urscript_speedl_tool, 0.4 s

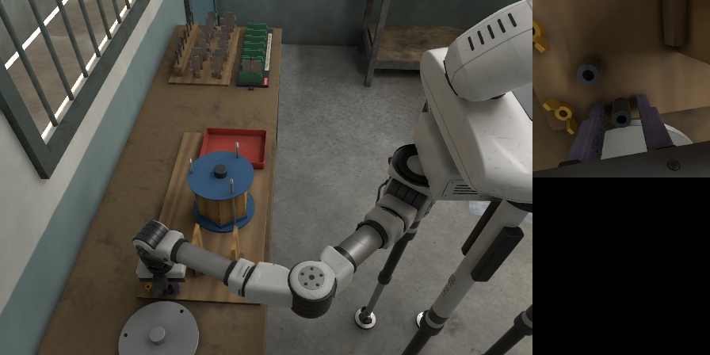R -243 980 519, 1 100 -1, 100 -1 0, 34. Camera 1829, 1 73 68, 100 -1 0

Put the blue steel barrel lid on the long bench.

speedl(in_tool([0.008, 0.000, -0.161, 0.01, 0.00, -0.07]), a=5)
rq_move(121)
